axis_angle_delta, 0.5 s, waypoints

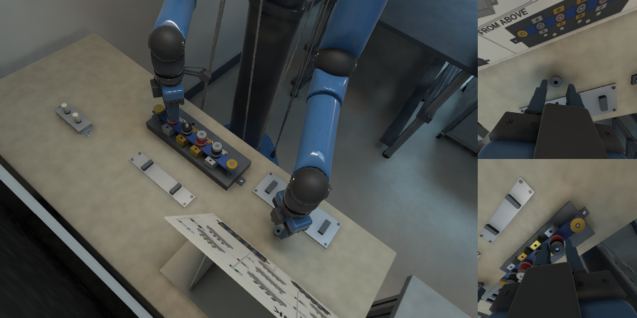R 305 -124 910, 0 0 -100, -72 -69 0, 31. L 444 276 839, 0 0 -100, -70 -72 0, 39. Base. Camera 787 203 1588, -53 -12 -84, -41 90 13

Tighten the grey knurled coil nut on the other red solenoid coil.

right position: 0.0 0.0 0.1; rotation: 0.00 0.00 1.00 67.8
left position: 0.0 0.0 0.0
